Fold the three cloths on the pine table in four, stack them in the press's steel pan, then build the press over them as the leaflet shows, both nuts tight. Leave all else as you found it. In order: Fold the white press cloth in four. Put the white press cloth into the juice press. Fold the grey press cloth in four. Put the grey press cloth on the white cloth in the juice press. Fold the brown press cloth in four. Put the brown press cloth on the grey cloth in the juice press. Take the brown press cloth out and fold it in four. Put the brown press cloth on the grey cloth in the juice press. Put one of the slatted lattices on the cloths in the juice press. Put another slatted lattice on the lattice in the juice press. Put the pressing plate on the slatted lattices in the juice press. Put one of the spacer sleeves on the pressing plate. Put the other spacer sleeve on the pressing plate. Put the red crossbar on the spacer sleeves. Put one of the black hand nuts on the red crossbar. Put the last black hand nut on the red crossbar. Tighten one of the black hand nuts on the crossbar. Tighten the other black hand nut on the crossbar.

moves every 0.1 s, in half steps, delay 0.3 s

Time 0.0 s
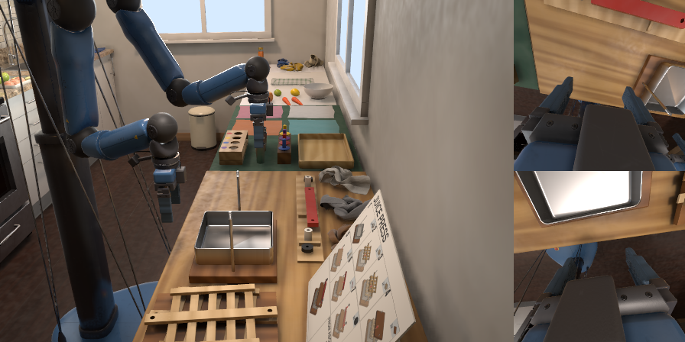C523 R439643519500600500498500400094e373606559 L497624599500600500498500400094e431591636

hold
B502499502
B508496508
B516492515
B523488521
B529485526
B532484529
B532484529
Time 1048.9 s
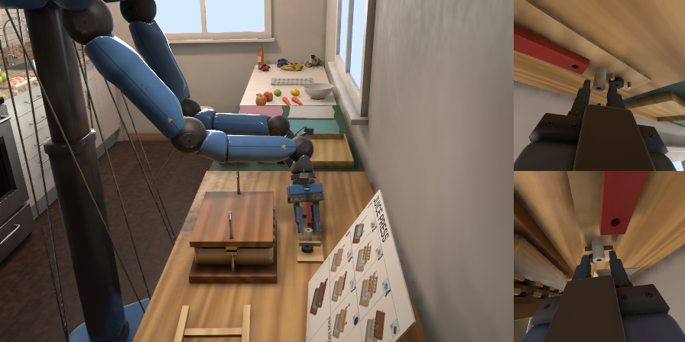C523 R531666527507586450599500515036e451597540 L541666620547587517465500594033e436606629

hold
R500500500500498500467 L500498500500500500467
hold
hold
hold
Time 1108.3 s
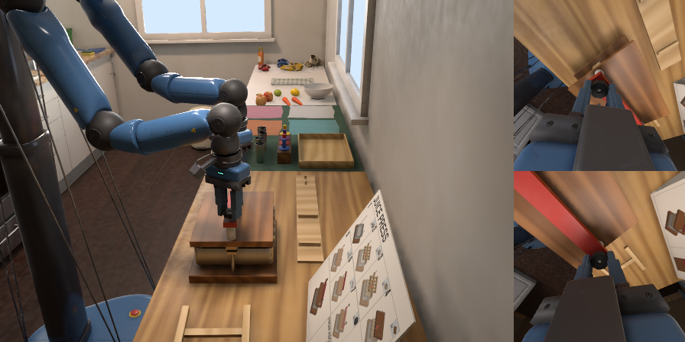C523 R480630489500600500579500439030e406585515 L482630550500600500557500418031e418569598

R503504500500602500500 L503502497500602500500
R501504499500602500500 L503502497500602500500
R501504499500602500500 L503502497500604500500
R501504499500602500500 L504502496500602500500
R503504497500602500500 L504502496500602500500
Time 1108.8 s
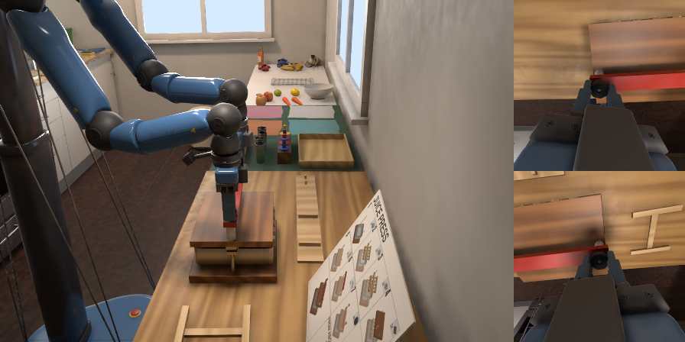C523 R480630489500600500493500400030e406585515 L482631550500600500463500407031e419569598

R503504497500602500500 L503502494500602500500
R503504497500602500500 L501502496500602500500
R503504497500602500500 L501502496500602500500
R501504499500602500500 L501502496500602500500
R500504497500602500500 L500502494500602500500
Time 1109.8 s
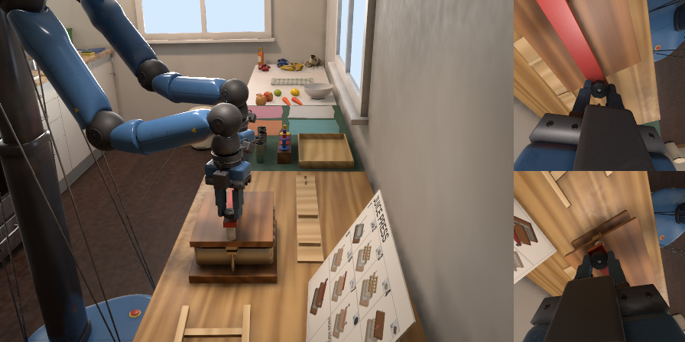C523 R481631490500600500415500553030e406585515 L482631551500600501436499576031e419568598

R500504497500596500500 L499502496500596500500
R499504499500560500500 L497502497500560500500
hold
hold
hold
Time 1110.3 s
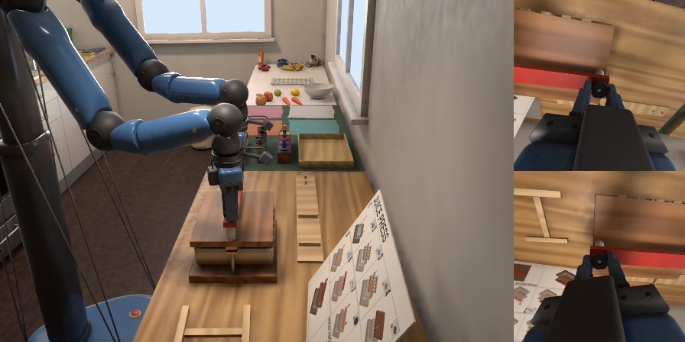C523 R481631489500600500485500599030e406585515 L482631550500600500516500599031e419568598

R499504499500500500510 L499502499500500500510
hold
hold
hold
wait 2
R500498500500476500500 L499500499500476500500
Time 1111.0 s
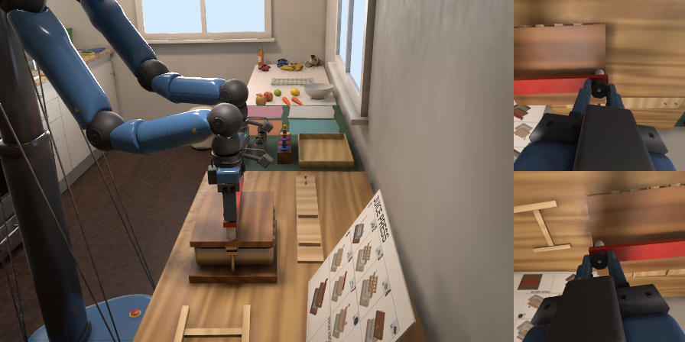C523 R481631489500600500494500600039e406585515 L482631550500600500525500597033e419569598

R499498501500434500500 L500500500500434500500
R499498501500406500500 L500498500499406499500
R500498500500398500500 L500498500499398499500
R500500500500398500500 L499500501500398500500
R500500500500398500500 L500500500500398500500
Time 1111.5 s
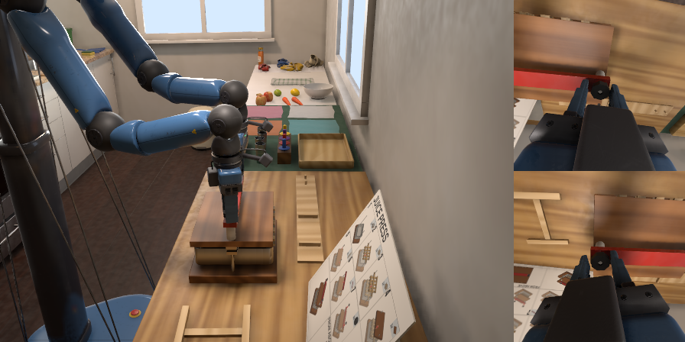C523 R480631489500600500471500596040e406585515 L482631550500600501502499600041e419568598

R500500500500398500500 L500500500500398500500
R500498500500398500500 L500498500500398500500
R499498501500398500500 L499498501500398500500
R499500501500398500500 L499500501500398500500
R500500500500398500500 L500500500500398500500
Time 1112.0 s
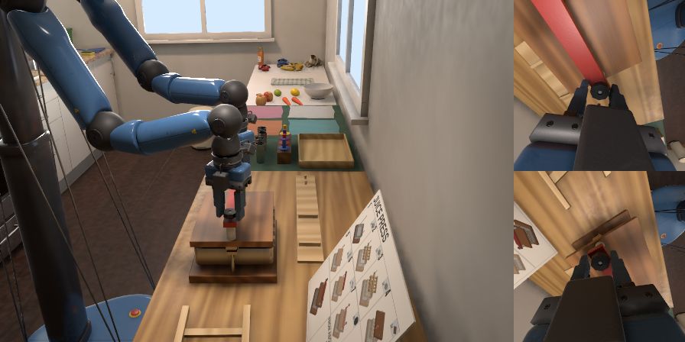C523 R481631489500600500404500529040e406585515 L482631550500600500418500557041e419569598

R499500499500400500500 L500500500500398500500
R499500499500398500500 L500500500500398500500
R500500500499398501500 L500500500499400499500
R500498500499398501500 L500498500499400499500
R499498501500398500500 L499498501499398501500
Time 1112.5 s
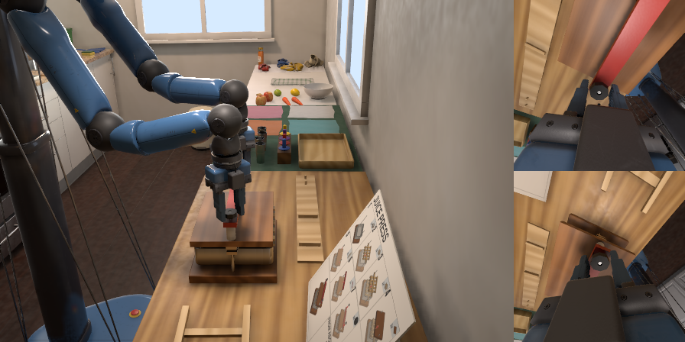C523 R480631489500600500429500429040e406585515 L482631550500600501411500454041e419568598

R499498501500398500500 L499498501499398501500
R500500500500398500500 L499500499500398500500
R500500500500398500500 L499500499500398500500
R500500500500398500500 L500500500500398500500
R500500500500398500500 L500500500500398500500
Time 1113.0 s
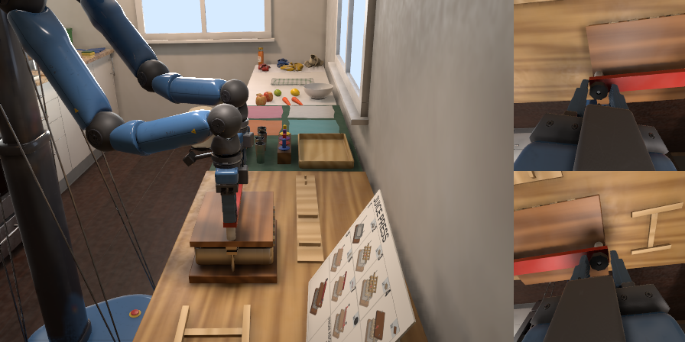C523 R480631489500600500510500400040e406585515 L482631550500600500478500402041e419569598

R500498500500398500500 L500498500500398500500
R500498500500398500500 L499498501500398500500
R499498501500398500500 L499500501500398500500
R499500501500398500500 L500500500500398500500
R500500500499398499500 L500498500499398499500
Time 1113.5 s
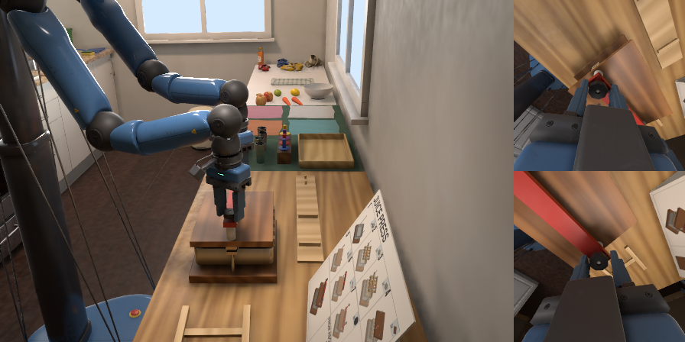C523 R481631489500600500588500453040e406585515 L482631550500600500569500428041e419569598

R500500500499398499500 L500498500499398499500
R499500501500398500500 L500500500500398500500
R500498500500422500500 L500500500500422500500
R500498500500464500500 L500500500500464500500
hold
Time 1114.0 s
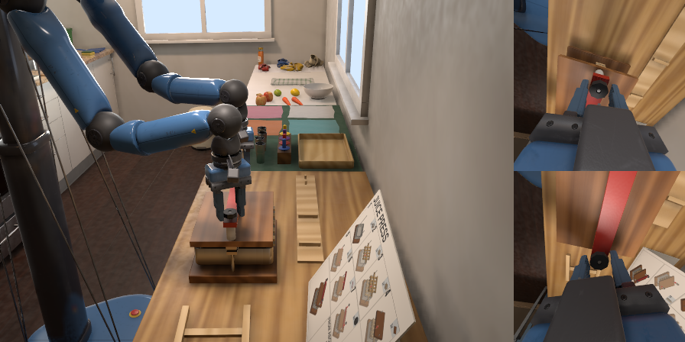C523 R481631489500600500583500556040e406585515 L482631550500600500596500527041e419569598

L500498500500500500500
hold
R500500500500500500460 L497500500500500500460
hold
hold
hold
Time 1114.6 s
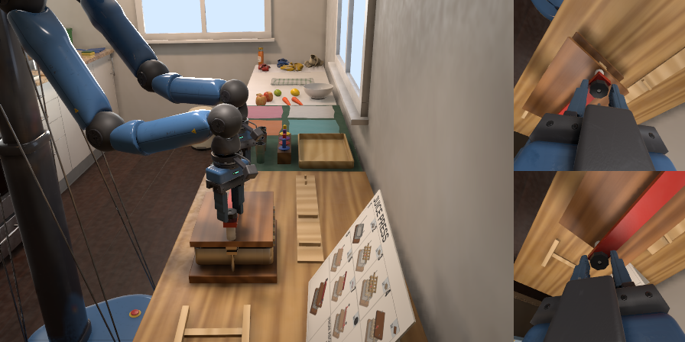C523 R481631489500600500566500575040e406585515 L482631550500600500586500551041e419569598

L500498500
hold
R500498500500524500500 L500498500500524500500
R500500500500566500500 L500498500500564500500
R500500500500592500500 L500498500500592500500
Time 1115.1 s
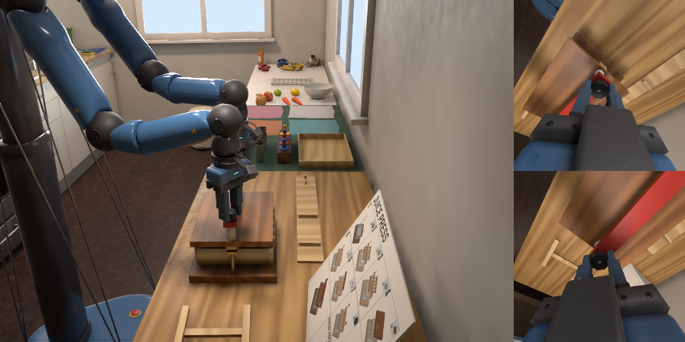C523 R481631489500600500566500575030e406585515 L482631550500600500586500551031e419569598

R500500500500600500500 L500498500500600500500
R500500500500602500500 L500498500500602500500
R500500500500602500500 L500498500500602500500
R500498500500602500500 L503498500500602500500
R500500500500602500500 L503498500500602500500
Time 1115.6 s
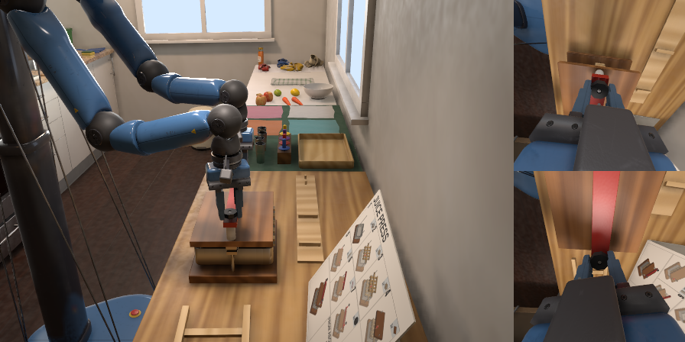C523 R480631489500600500599500513030e406585515 L482631550500600500598500482031e418569598

R501500501500602500500 L503498500500602500500
R501500501500602500500 L503498500500602500500
R503500500500602500500 L504498499500602500500
R503500500500602500500 L504498499500602500500
R503500500500602500500 L503498497500602500500
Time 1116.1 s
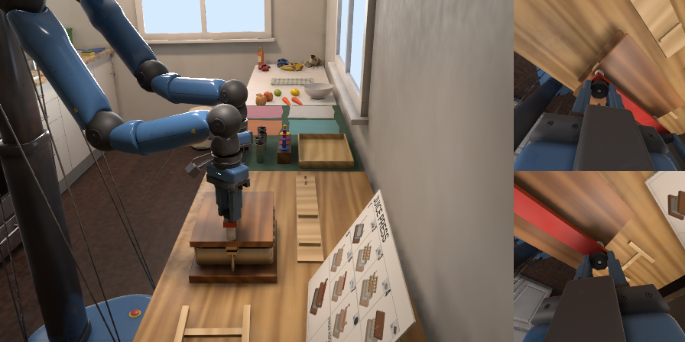C523 R480631489500600500558500419030e406585515 L482631550500600500531500405031e418569598

R503500500500602500500 L503498497500604500500
R501500499500602500500 L503498497500604500500
R501500499500602500500 L503498497500602500500
R503500497500602500500 L504498496500602500500
R503500497500602500500 L503498494499602499500
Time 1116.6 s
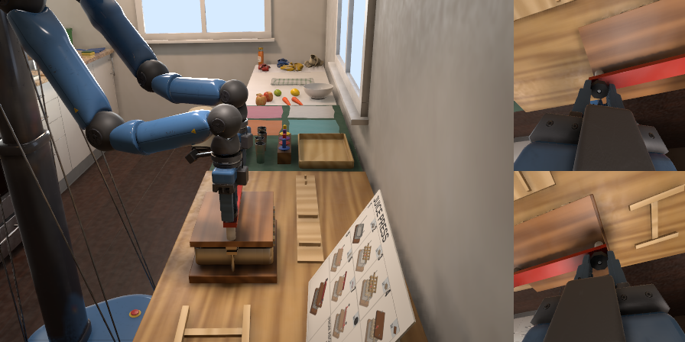C523 R480631489500600500474500403030e406585515 L482631551499600500445500416031e419569598

R503500497500604500500 L501498496499602499500
R503500497500602500500 L501498496500602500500
R503500497500602500500 L501498496499602499500
R501500496500602500500 L500498494499602499500
R500500497500602500500 L500498494500602500500
